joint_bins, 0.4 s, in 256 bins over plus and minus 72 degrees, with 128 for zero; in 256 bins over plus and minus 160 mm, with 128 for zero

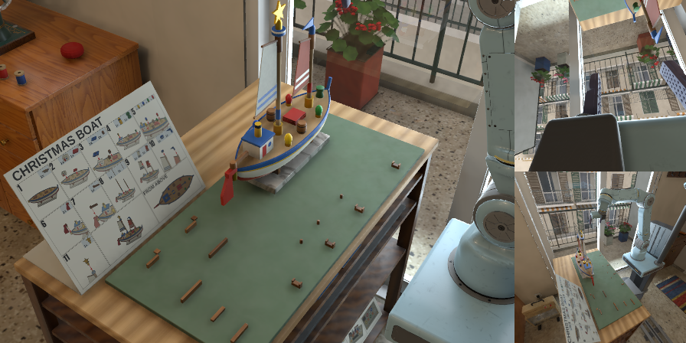R joints 1 10 -2 81 -60 106 -124, 495 -107 516, 0 -45 -89, 100 -2 1, 72. Torso joints 575. Base. Camera -31 942 1054, 44 -62 -65, -82 -57 0

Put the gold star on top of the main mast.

128 126 128 130 128 127 129 255 128 128 128 128
